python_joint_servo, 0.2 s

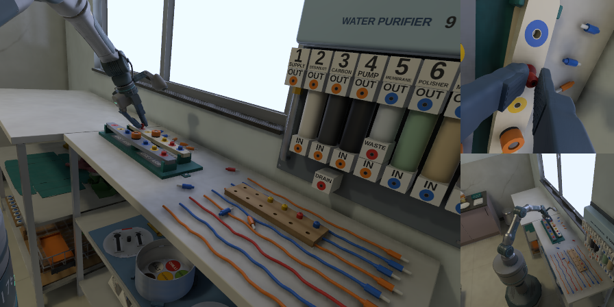R joints -55 46 77 -28 37 148, 518 569 913, 44 13 -89, 85 25 46, 12. Torso joints 134. Base. Camera 292 -493 1197, 50 80 -33, 87 -48 15
arm.servo_j([-0.956, 0.811, 1.351, -0.484, 0.652, 2.581])
arm.gripper.move(0.012)
torso.move(0.134)
base.move(0.000, 0.000, 0.000)

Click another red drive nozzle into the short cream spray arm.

arm.servo_j([-0.955, 0.833, 1.351, -0.495, 0.635, 2.595])
arm.gripper.move(0.008)
